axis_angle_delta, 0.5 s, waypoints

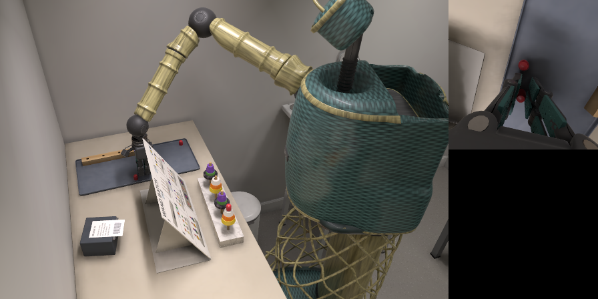R 752 -250 916, 0 0 -100, 34 -94 0, 18. Base. Camera 453 1080 2058, -3 -79 -61, -100 3 1

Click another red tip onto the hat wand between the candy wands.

position: -11.3 -0.2 10.1; rotation: -0.08 -0.04 -1.00 1.1; gripper: 0.0
base: 0.0 0.0 0.0
